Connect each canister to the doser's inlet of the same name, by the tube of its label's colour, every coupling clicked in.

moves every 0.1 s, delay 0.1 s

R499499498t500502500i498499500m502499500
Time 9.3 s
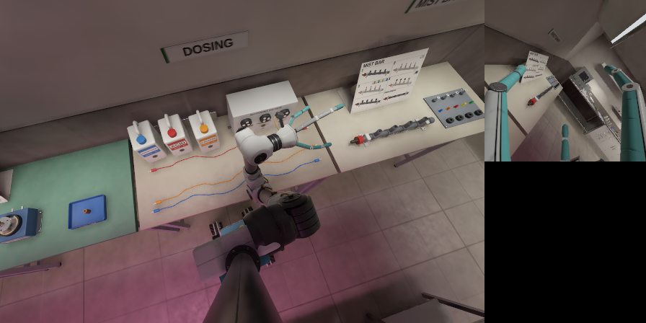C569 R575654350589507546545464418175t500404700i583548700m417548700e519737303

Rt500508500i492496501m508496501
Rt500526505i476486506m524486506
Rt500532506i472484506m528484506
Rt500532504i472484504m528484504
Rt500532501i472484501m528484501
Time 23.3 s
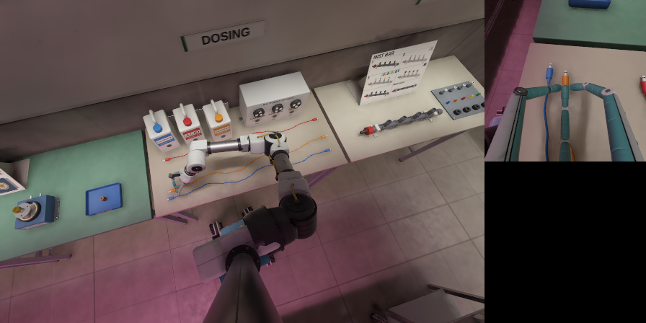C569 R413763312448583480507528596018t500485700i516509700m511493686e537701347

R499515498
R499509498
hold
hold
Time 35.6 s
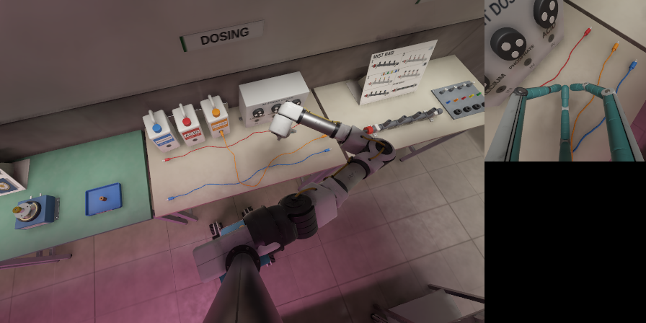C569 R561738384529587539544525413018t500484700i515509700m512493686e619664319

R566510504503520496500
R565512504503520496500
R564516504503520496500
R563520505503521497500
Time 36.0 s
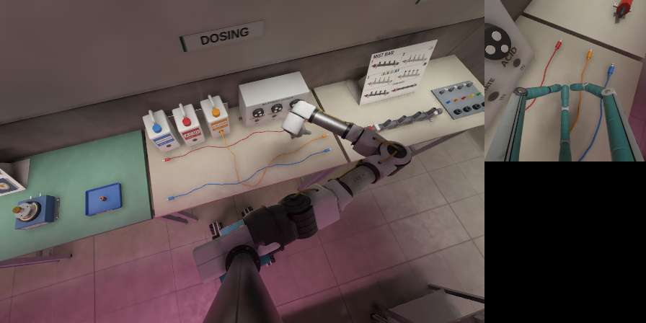C569 R584741386541585534523527406018t500484700i515509700m512493686e624656312

R560527506502521497500
R555532507502520498500
R542533506501517498500
R529530505501513499500
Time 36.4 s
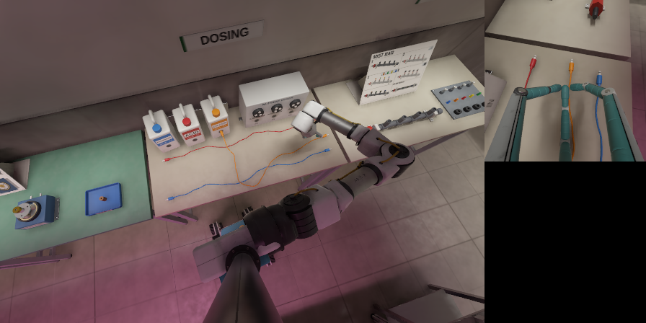C569 R604751388550583525501528404018t500484700i515509700m512493686e625655310

R515520503500508499500
hold
hold
hold
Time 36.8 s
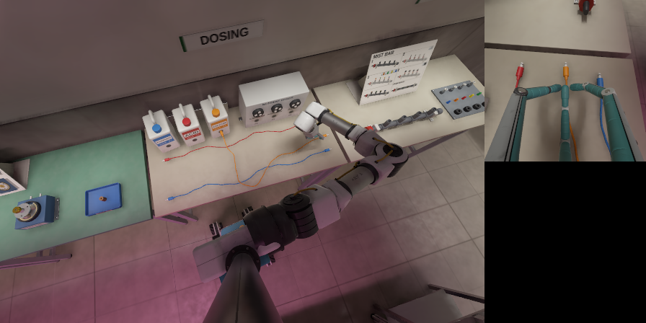C569 R610757388553582520493528404018t500484700i515509700m512493686e624659311

R499499498
hold
R502499500
R509500502501499500500
R516503504
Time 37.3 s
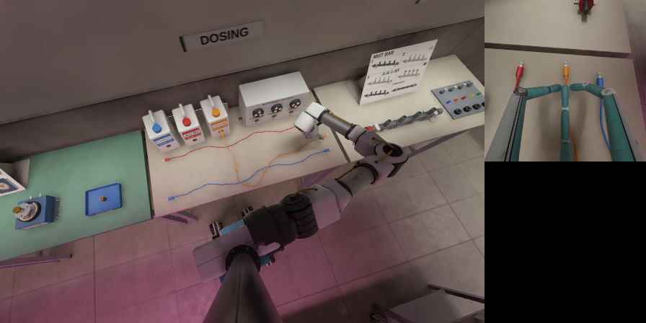C569 R610758389553582520493528404018t500484700i515509700m512493686e624659312

R522508506501498500500
R521512506
R515517504
R508519501500499500500
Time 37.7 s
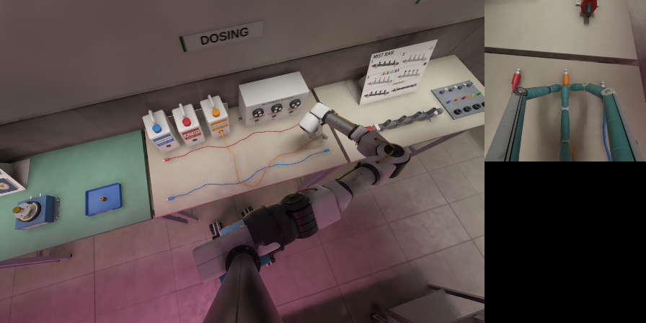C569 R617761391553582522494529404018t500484700i515509700m512493686e624658311

R503517500
R501511499
R500505499
hold
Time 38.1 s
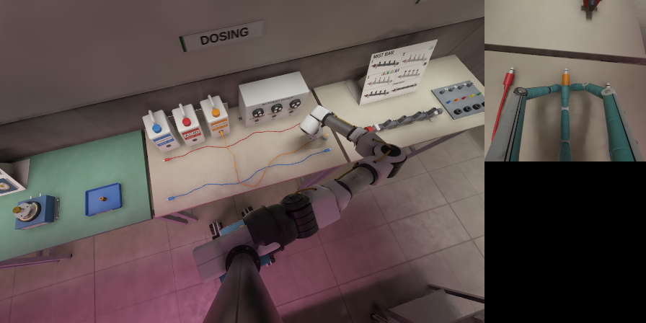C569 R619766391552582522495529404018t500484700i515509700m512493686e624660311

hold
hold
Ri500499499
hold
hold
R499498499
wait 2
Rt500508500i493496500
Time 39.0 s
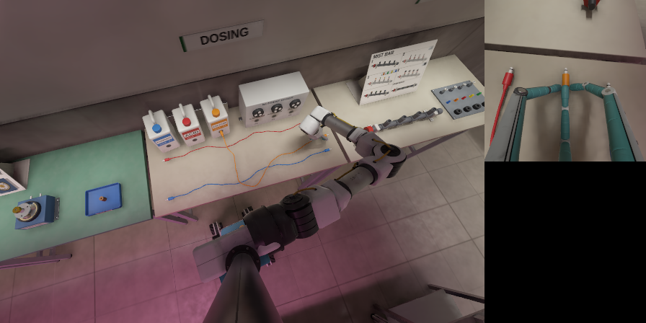C569 R619767391552582522495529404018t500484700i515508699m512493686e624660311

hold
Rt500508499i492496499
R499499498t500510498i491495498
Rt500511498i491495498
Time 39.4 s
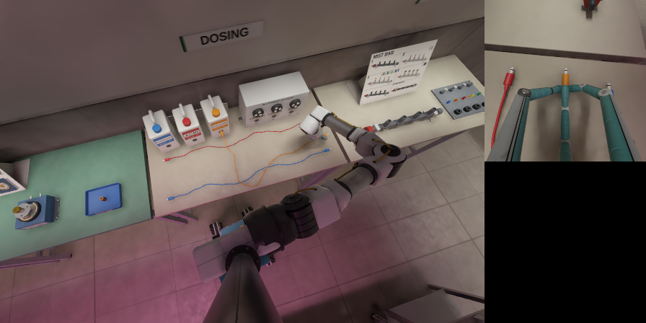C569 R619766392552582522495529404010t500490700i510506699m512493686e624660311

Rt500511497i491494497
Rt500512496i490492496
Ri490490495
Rt500510496i490488495
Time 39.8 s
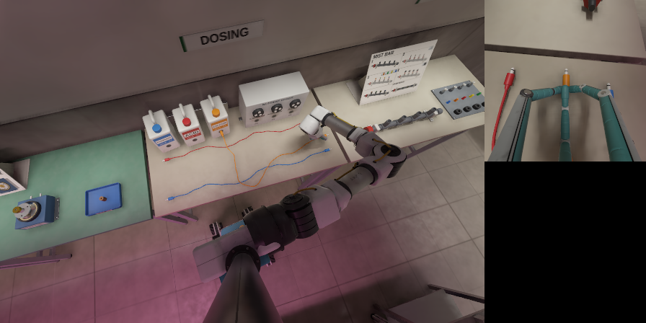C569 R619766392553582522495529404008t500493700i508507700m512493686e624660311

Rt500509496i491487495
Rt500508496i492486495
Ri492485495
hold
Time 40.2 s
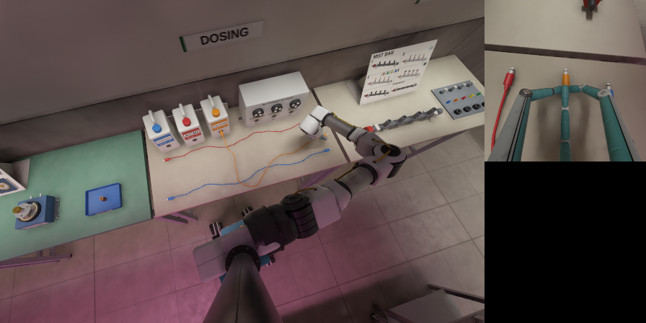C569 R619766392553582522495529404008t500492700i508506700m512493686e624660312

hold
R499495499
R499489499500499500500
R499476498500495500500
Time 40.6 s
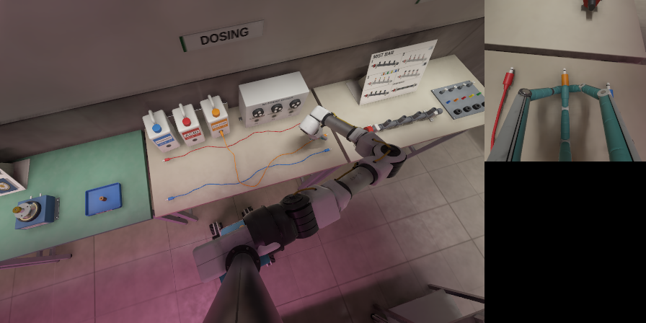C569 R619766392552582522495529404009t500491700i509505700m512493686e624660311

R499464497500490500500
R493452495500484500500
R484447494500479500500
R467452493500476500500
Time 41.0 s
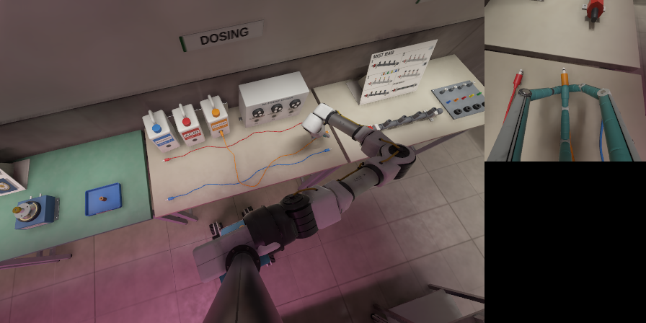C569 R618757391550582527504529404008t500492700i509504700m512493686e626652308

R453462492500475500500e507479483
R443472491500475500500
R440478491500475500500
R439482491500475500500
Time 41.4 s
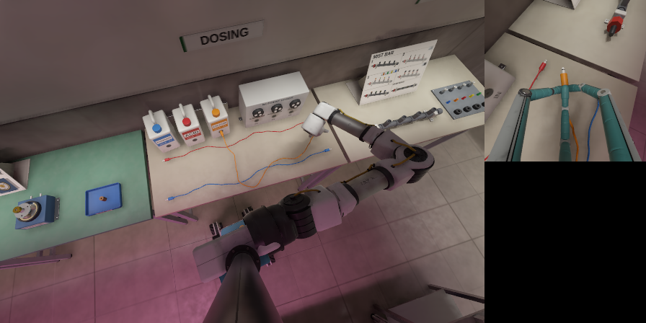C569 R604743390541582540530529409009t500492700i510504700m512493686e628644302

R438485491500474500500
R436489492500474500500
R436493492500474500500
R436499492500475500500
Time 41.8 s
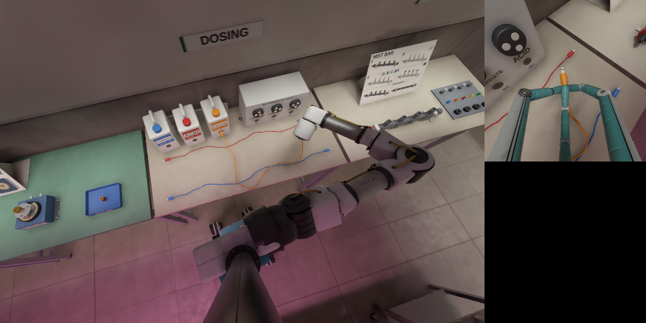C569 R583738389528582550555529422009t500492700i510504700m512493686e628644303

R437502492500475500500
R437507492500475500500
R437510492500475500500
R438514493500474501500
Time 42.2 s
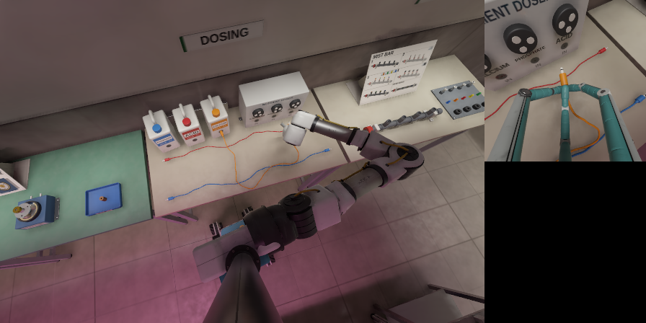C569 R561739387513582555575528441009t500492700i510504700m512493686e626650307

R439518494500474501500
R443521499500474501500
R448524505500475500500
R461522513500479500500
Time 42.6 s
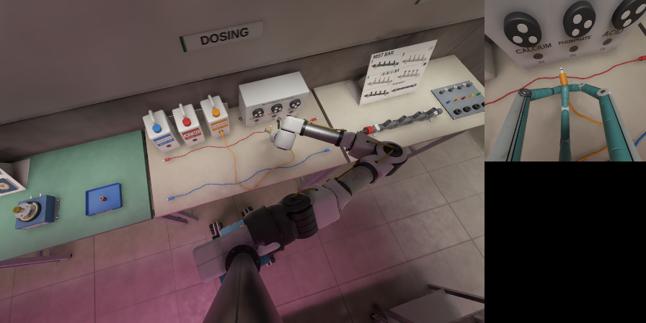C569 R540745386496582556589528465009t500492700i510504700m512493686e623660314

R475518519501483500500
R488510515
R495504508
hold
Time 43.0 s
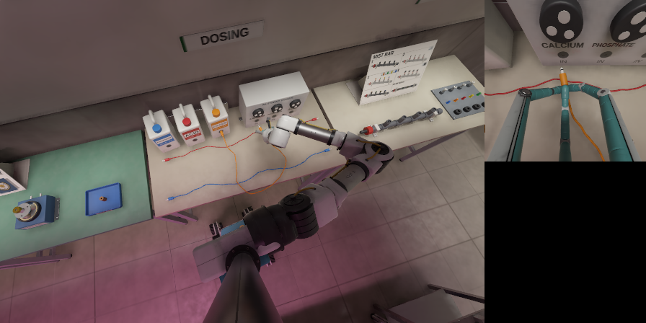C569 R529752391484582554595528485009t500492700i510504700m512493686e619667317

hold
hold
R496500503499505500500
R492501508497510499500
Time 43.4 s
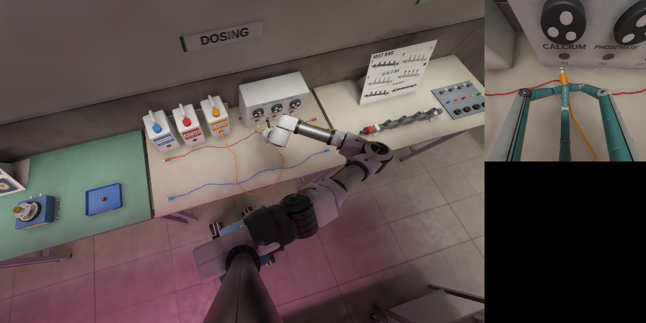C569 R529752391484582554595528486009t500492700i510504700m512493686e619667317

R489501513496516499500
R488501516496517499500
R489500515498513499500
R492499514499507499500
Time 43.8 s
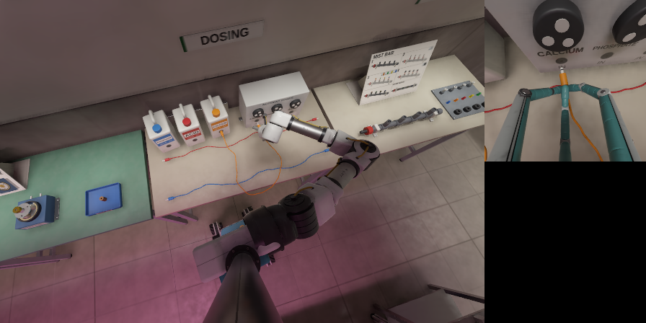C569 R527753396493585553591527469009t500492700i510504700m512493686e613675323

R495499514500500499500
R496498515500494499500
R496498517501489500500
R496498518501487500500
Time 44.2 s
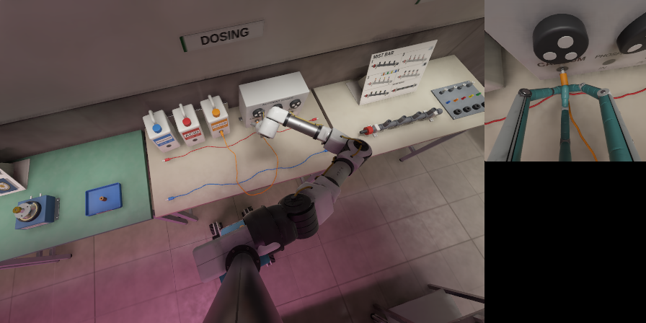C569 R525754401494585552592525469008t500492699i510505700m512493686e609678326

R495497522501490500500
R493497523
R493496521t500498502i491489496
R496496518t500496503i493484495
